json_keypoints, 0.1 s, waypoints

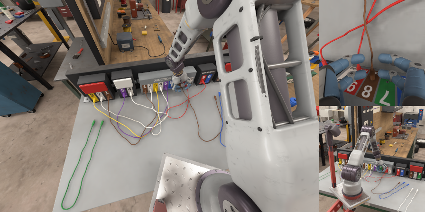R 796 202 50, 17 -30 -94, -43 84 -34, 25, tips 19 -21 131, 18 20 131, -18 20 131, -18 -20 131. Base. Head 16 55. Camera 243 210 594, 55 16 -82, 28 -96 0
{"arm": {"points": [775.6, 238.0, 163.2, 805.4, 183.6, 58.0, 786.0, 221.2, 42.7], "thumb": [18.7, -20.8, 130.8], "index": [18.4, 20.2, 130.5], "middle": [-18.4, 19.9, 130.7], "ring": [-18.4, -19.8, 130.8]}, "base": [0.0, 0.0, 0.000], "head": [0.282, 0.962]}

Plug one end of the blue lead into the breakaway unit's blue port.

{"arm": {"points": [768.1, 231.6, 182.1, 798.3, 178.7, 76.5, 779.9, 214.7, 62.0], "thumb": [18.7, -19.9, 130.5], "index": [18.4, 20.0, 130.7], "middle": [-18.4, 19.4, 130.7], "ring": [-18.4, -20.3, 130.8]}, "base": [0.1, 0.4, 0.000], "head": [0.278, 0.960]}
